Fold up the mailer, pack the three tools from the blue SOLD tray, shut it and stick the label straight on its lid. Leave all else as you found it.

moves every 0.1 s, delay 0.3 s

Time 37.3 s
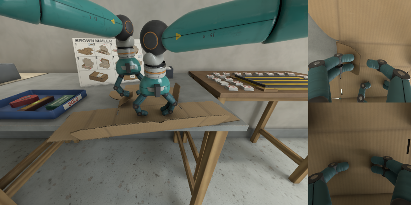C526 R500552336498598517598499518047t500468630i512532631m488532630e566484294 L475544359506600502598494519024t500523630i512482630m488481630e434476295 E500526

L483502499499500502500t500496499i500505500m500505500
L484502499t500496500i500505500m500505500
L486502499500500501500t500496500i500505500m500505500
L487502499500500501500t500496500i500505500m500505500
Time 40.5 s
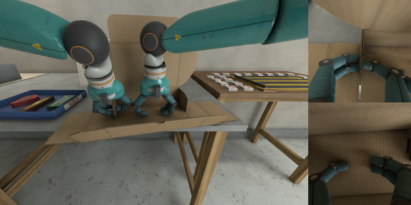C526 R500553336498598517598499518047t500468630i512532631m488532630e566484294 L465552334492587548598499519000t500510627i512494630m488494629e402479285 E500526

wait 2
R501513501 L500512500
R501510500500501501500 L500507500498501501500
R502509496500504501500 L500506501498505501500
R502510491500508502500m500504506 L501506501499509500500
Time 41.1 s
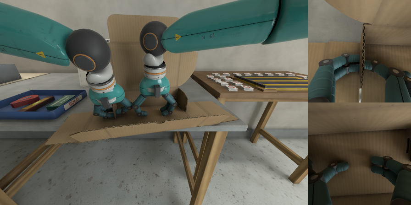C526 R500553336498598517598499518047t500468630i512532631m488532630e566484295 L464553335492587548598499519000t500510626i512494629m488494628e402480285 E500526

R501510486500510502500 L502506501500511500500
R501511484499511501500t500499500m500505504 L503507502500512500500
R501511485499511501500t500499499 L503507502499512501500e497496498
R501511486499509502500 L501507502499510501500e497496499
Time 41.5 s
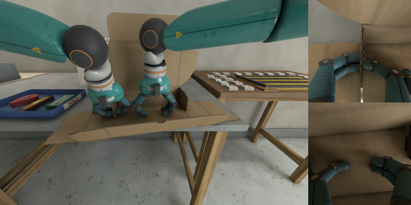C526 R500552334499598518599499511047t500468632i512532631m488532632e568484294 L464552334495588547599500512000t500510627i512494630m488495629e400478284 E500526

R501511490500506502500t500500498m500502503e505504498 L501507502499506500500
Rm500501503
R500513496 L500512501
R500516496m500501503 L500517501
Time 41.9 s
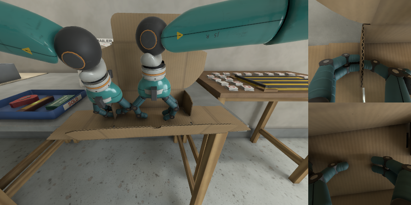C526 R501552330502598518600499497049t500467631i512532631m488534631e568485294 L465552334501588548600500497000t500510627i512494630m488494629e398476283 E500526

L500518501
R499515496
Rm500501505
Rm500501506
